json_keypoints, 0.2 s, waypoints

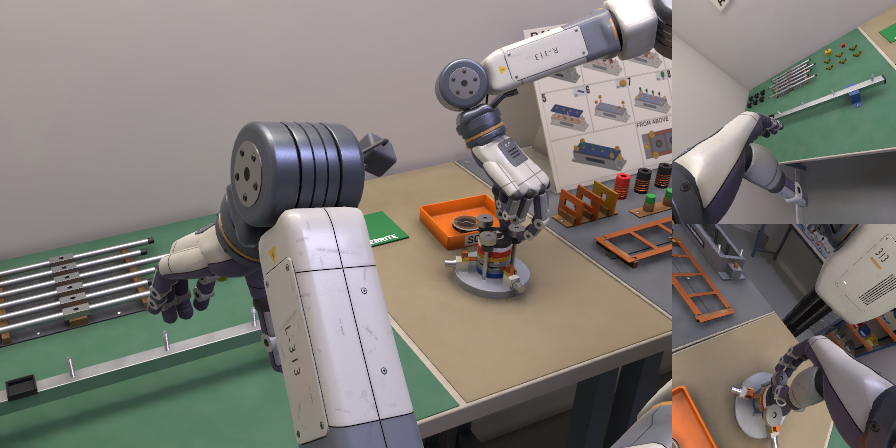R 486 -106 93, 1 -1 -100, -100 -3 -1, 16, tips 14 31 124, 24 63 126, 6 62 125, -10 43 56, -22 42 51. L 438 446 241, 0 0 -100, -100 0 0, 96, tips 15 12 123, 21 -106 124, 4 -106 125, -13 -107 122, -28 -104 102. Base. Camera -7 771 665, 61 -62 -50, -72 -70 -1
{"right": {"points": [484.8, -105.0, 213.1, 503.7, -105.8, 93.2, 467.4, -106.7, 93.0], "thumb": [14.4, 30.9, 124.5], "index": [23.6, 62.6, 125.7], "middle": [5.7, 61.7, 124.8], "ring": [-10.0, 42.6, 55.9], "little": [-21.8, 41.7, 51.2]}, "left": {"points": [438.5, 446.0, 361.1, 380.5, 445.9, 241.1, 496.5, 445.9, 241.1], "thumb": [15.0, 12.0, 123.1], "index": [21.1, -105.7, 124.2], "middle": [4.0, -106.2, 125.3], "ring": [-12.5, -106.9, 121.5], "little": [-28.1, -104.4, 102.2]}, "base": [0.0, 0.0, 0.000]}

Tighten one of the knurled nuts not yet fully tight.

{"right": {"points": [484.8, -106.3, 213.0, 510.5, -106.9, 93.1, 460.5, -108.1, 92.9], "thumb": [15.2, 23.2, 124.3], "index": [23.8, 69.2, 125.9], "middle": [5.7, 69.0, 125.1], "ring": [-10.0, 41.6, 58.9], "little": [-21.3, 40.2, 53.2]}, "left": {"points": [438.2, 445.6, 361.4, 380.2, 445.6, 241.4, 496.2, 445.6, 241.4]}, "base": [-0.1, -0.1, 0.000]}
